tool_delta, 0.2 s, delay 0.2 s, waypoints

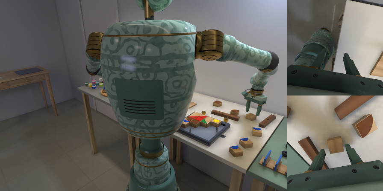R 661 577 1062, 0 100 0, -46 0 89, 58. L -38 542 1092, 0 100 1, 77 -1 64, 49. Base. Camera 628, -2 38 92, 100 4 0

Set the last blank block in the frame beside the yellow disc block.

R502502524501501502499 L499501500500500500501 B500500500
